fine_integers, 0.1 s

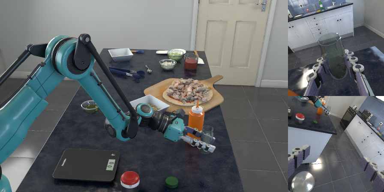R 400 -65 261, 52 77 -37, 85 -44 29, 116. L 634 572 114, 93 -9 -35, -10 -99 0, 39. Camera 473 -328 763, -7 88 -46, 100 8 0
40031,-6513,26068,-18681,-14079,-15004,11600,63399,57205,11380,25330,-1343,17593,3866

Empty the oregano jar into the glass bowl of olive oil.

40018,-6502,26072,-18676,-14079,-15011,11598,56959,58245,13781,25602,-450,17933,0
